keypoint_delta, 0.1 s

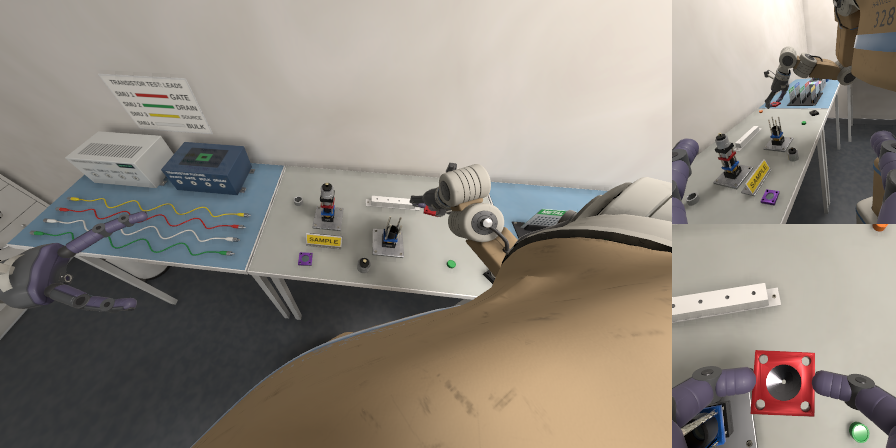R 278 502 414, 17 86 48, 94 0 -33, 37, tips 0 -27 130, 0 27 130. L -318 314 161, 96 7 29, 28 12 -95, 126, tips 0 75 146, 0 -74 147. Base. Camera 646, 0 81 58, 100 0 0

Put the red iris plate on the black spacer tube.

R457500485498500495473501513t500505498i500492497 L500500500500500500500500500 B500500500
